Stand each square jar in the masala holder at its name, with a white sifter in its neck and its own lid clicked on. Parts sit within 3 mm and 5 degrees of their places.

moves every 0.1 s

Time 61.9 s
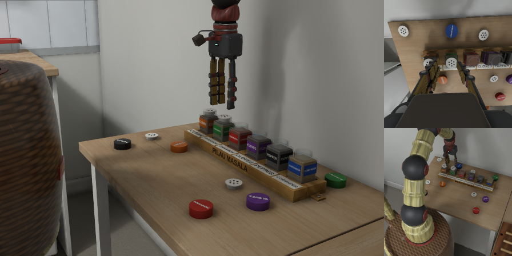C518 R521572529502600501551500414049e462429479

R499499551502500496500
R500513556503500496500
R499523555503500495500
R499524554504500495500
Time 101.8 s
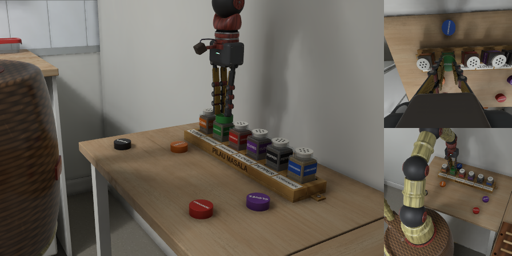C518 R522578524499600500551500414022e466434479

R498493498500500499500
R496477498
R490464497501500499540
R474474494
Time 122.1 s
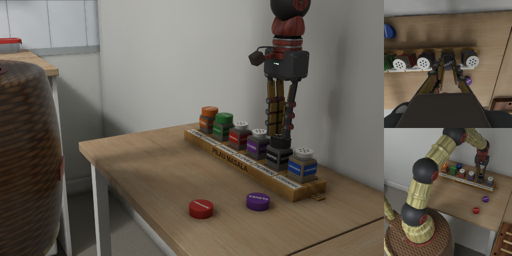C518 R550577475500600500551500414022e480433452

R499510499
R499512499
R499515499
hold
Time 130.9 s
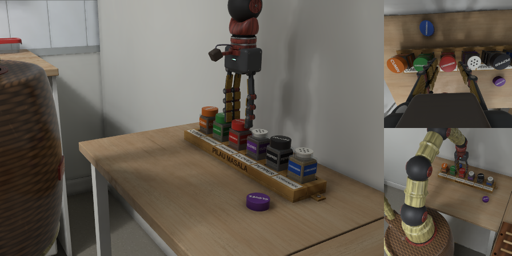C518 R531578507500600500551500414057e470432470

R500486500
R500490499
hold
R500497499
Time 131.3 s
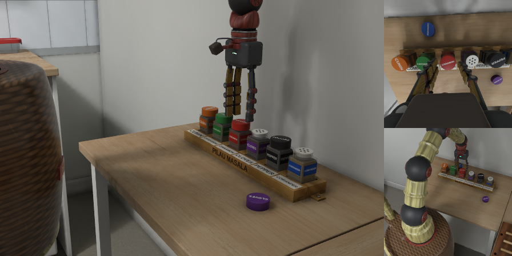C518 R531575507500600500551500414057e469430469

hold
R499498499500501500465
hold
R499498499500500500500
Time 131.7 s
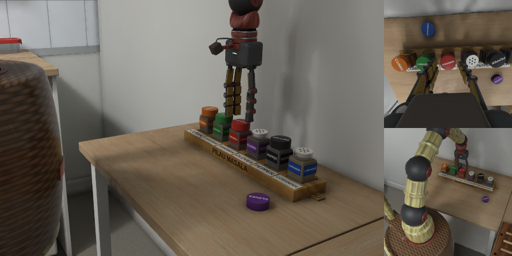C518 R531575507500600500550500414055e469430469

hold
hold
hold
hold
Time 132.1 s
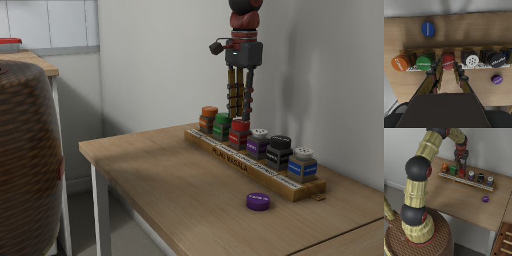C518 R531575508500600500551500414024e469430469

hold
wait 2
R499500499
R499504499
R499508499
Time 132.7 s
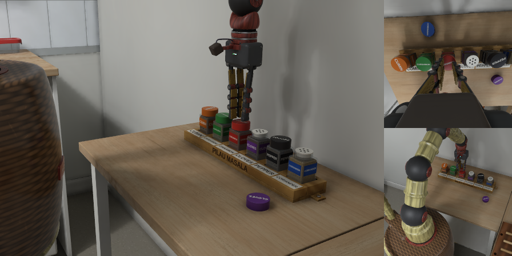C518 R531576508500600500551500414022e469430469

R499510499
R499509499
R499513499
R499514499
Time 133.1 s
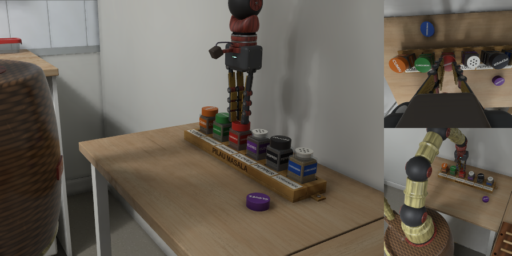C518 R531578508500600500551500414022e470432470

hold
hold
R499504499
R499493499
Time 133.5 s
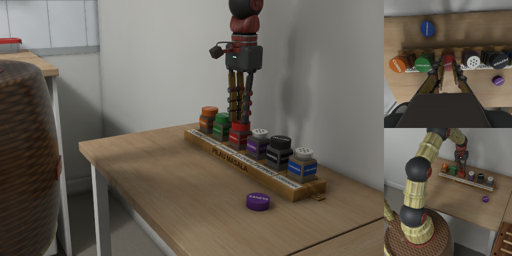C518 R531578508500600500551500414022e471433470

R500476502
R502463507501500498540
R507471520502500497500
R512495533502500497500
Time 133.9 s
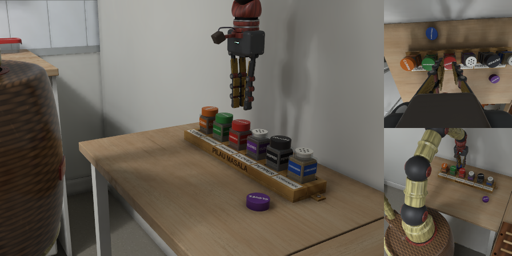C518 R533568512502600501551500414022e467426469

R518518542502500497500
R521527543502500496500
R518530539
R515529534502500497500
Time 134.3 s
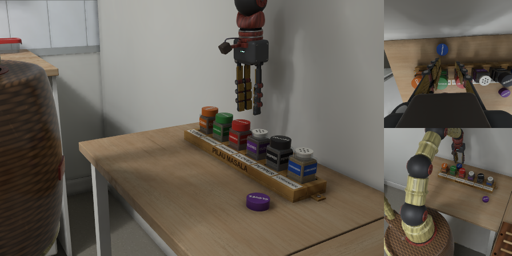C518 R541578528505600503551500414046e472440479

R510530524
R505532513
R502526504
R501518500
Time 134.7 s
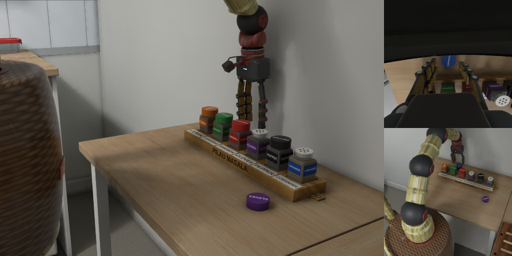C518 R544590536506600503551500414062e475452484

R500508499
hold
hold
hold
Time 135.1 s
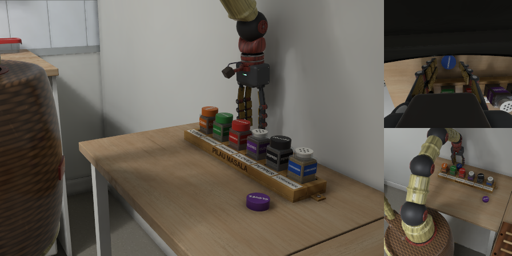C518 R544593536507600504551500414062e476454485

R499506498
R500513497
R500517497
R500512499500500500481
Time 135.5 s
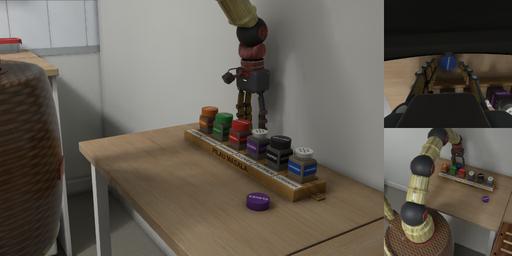C518 R544597535507600504551500414062e477457485

R499506498
R499501499
R499498499501500499500
hold
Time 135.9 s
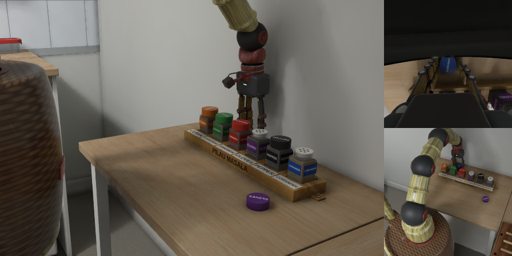C518 R544600535507600504551500414049e477459485

hold
hold
hold
hold
R499490498
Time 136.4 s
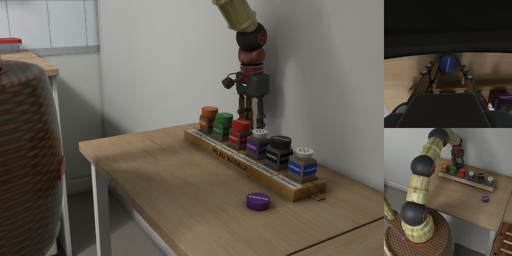C518 R544600535507600504551500414047e477459485

R500480496
R501467492
R502460484
R505457473
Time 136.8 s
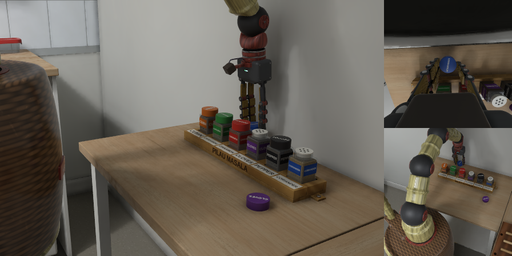C518 R545587531508600505551500414047e475450482

R507459463
R508466454
R509473449
R509481445
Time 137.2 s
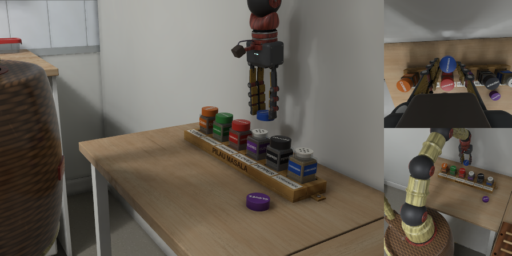C518 R548575513507600505551501414047e475437471

R510485443
R510489442
R511491442
R510492442
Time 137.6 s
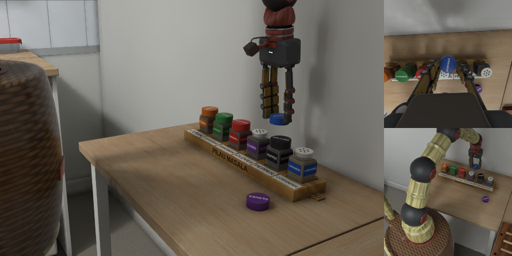C518 R553571491507600505551501414047e476431459

R510492442499500500500
R510493442
R510495443
R509500450
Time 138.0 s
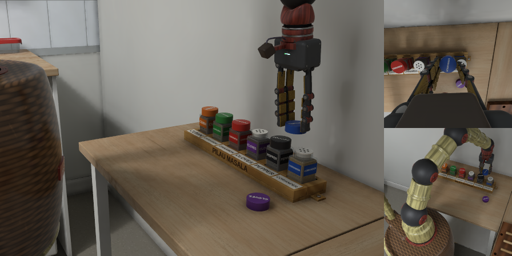C518 R557569468507600505551501414047e478428447

R507505459
R504510474
R502511486
R500508495
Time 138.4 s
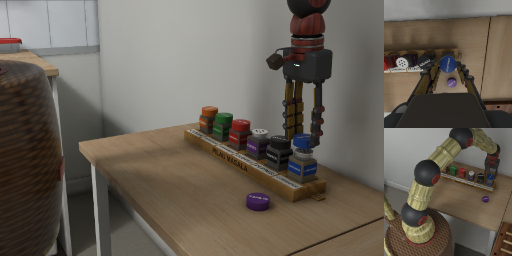C518 R559574459507600505551501414047e481430441

hold
hold
hold
hold
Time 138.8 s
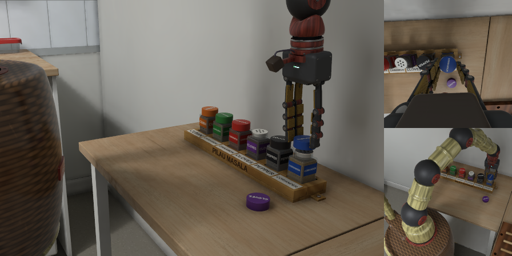C518 R559574459507600504551500414047e481431441

R499500499
R499503499
R499505499
R499505499
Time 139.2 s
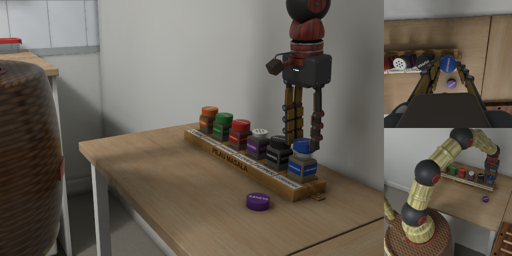C518 R559576459507600504551500414047e482432441

R499505499
R498506499
R498506499
R499505499
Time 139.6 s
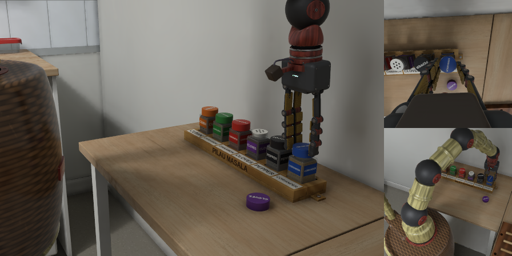C518 R559579459507600504551500414047e482433441

R499502499
hold
R499498499
hold
hold
R499498499500500500510
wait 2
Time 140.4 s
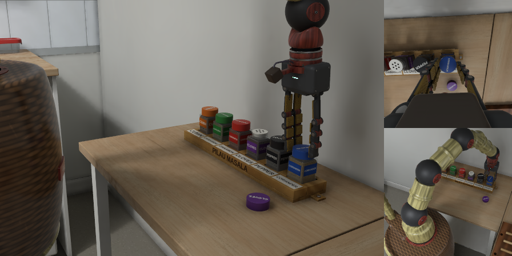C518 R559579459507600504551500414047e483434442

hold
hold
hold
hold
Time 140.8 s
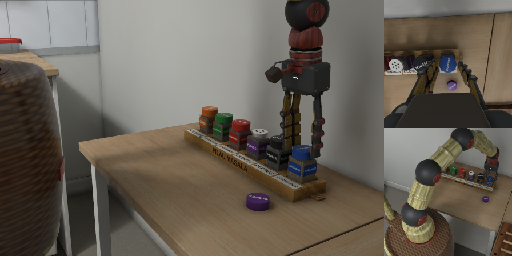C518 R559579459507600504551500414057e483434442

hold
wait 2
R500493500498500504500
R500487500496500507500
R501486500496500506500
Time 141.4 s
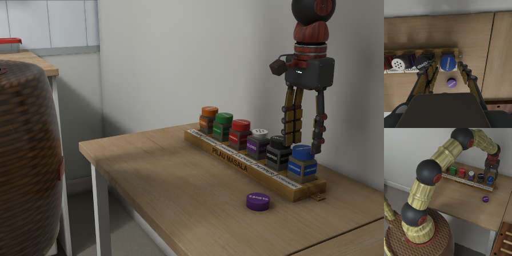C518 R559577459501600501551500414057e484434442

R499491500
hold
R500496499
hold
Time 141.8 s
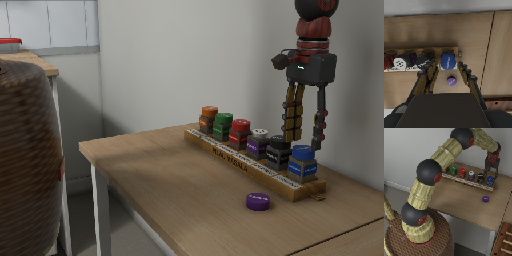C518 R559575459500600500551500414057e484434443

R500498499500500500465
hold
hold
hold
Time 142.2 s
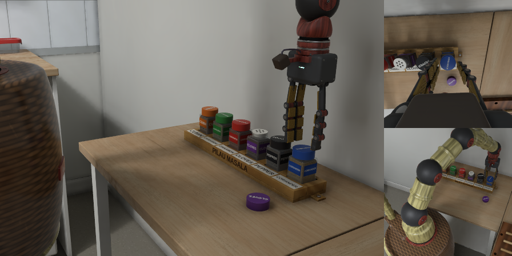C518 R559575459500600500551500414050e484434443

hold
hold
hold
hold
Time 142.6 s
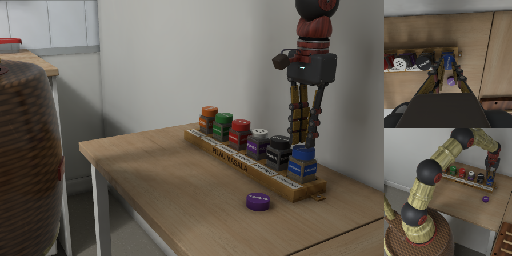C518 R559575459500600500551500414022e484434443

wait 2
R499500499
R499504499
R499508499
R499510499
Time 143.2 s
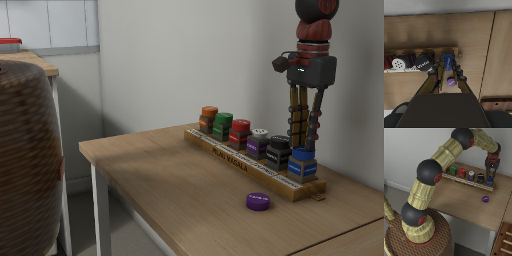C518 R559577459500600500551500414022e485435443

R499510499
R498513499
R498515499
hold
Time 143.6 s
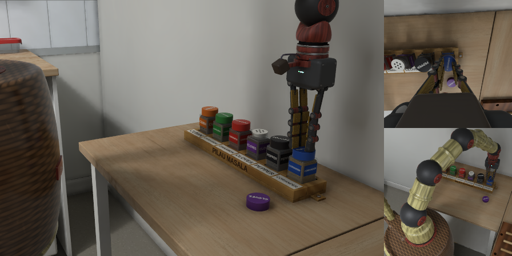C518 R559578459500600500551500414022e486437443

hold
R498505498
R497493498
R495477497
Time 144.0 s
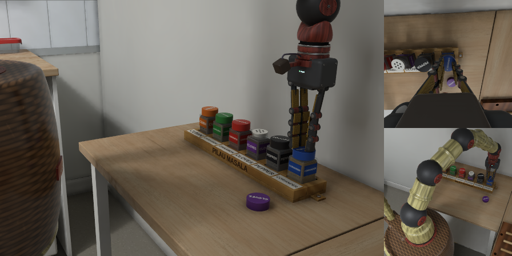C518 R560577459499600500551500414022e485437443

R490464493500500499540
R477474484
R465499476
R462521473
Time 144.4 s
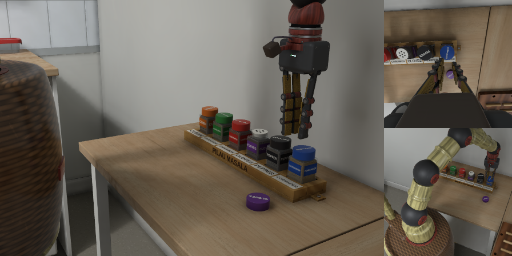C518 R552570454500600500551500414024e478427440

R466529474
R467532475
R467531476
R469528479
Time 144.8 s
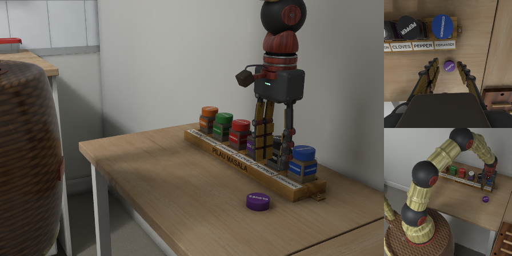C518 R539582445500600500551500414056e478428436

R475525483
R486520490
R495516496
R500508499
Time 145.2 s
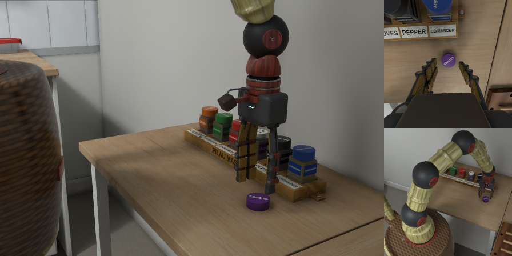C518 R532591440500600500551500414062e479432434

hold
hold
hold
hold
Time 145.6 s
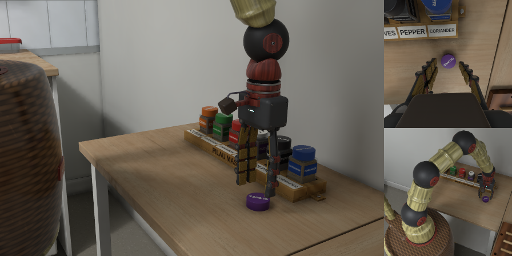C518 R532592440500600500551500414062e480433434

R500506499
R500514498
R499517498
R499513498500500500481
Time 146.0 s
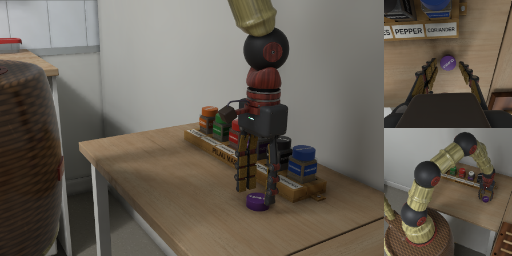C518 R533597440499600500551500414062e482436434

R499506499
R499502499
hold
hold
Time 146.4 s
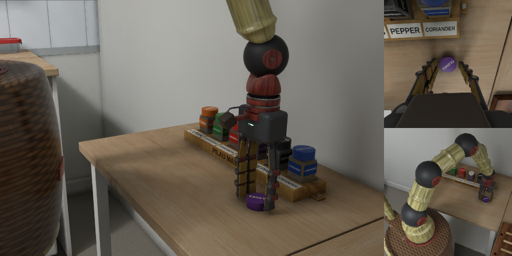C518 R533599440500600500551500414059e483438434

hold
hold
hold
hold
hold
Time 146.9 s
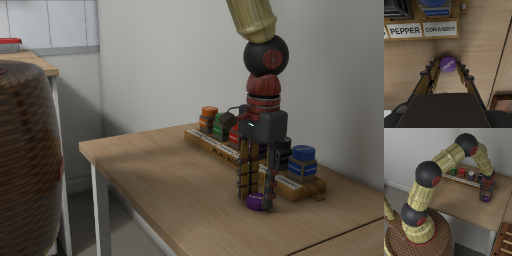C518 R533599440500600500551500414047e483438434

R499490500
R499481501
R501468506
R501460512
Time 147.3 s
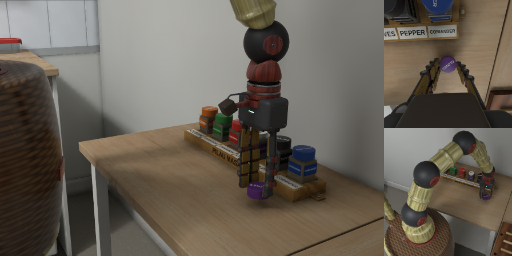C518 R533591441500600500551500414047e480433434

R503455524
R504457534
R506463544
R507470549501500500500
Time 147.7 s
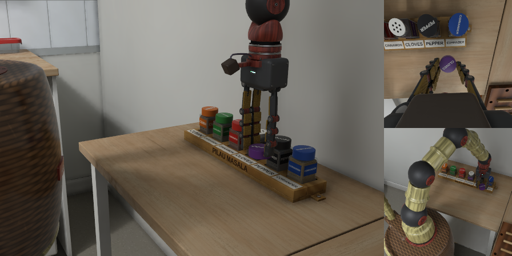C518 R535575456500600499551499414047e473423441

R508477553
R508481554
R508484555
R507488554
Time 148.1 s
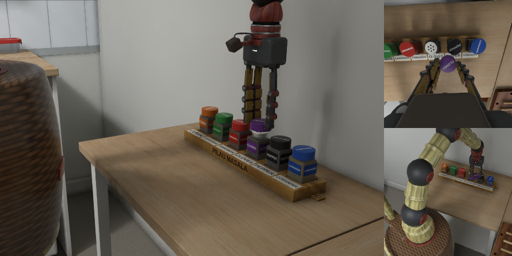C518 R538569478500600499551500414047e471422451

R506497547
R504507537
R503514521
R502514509
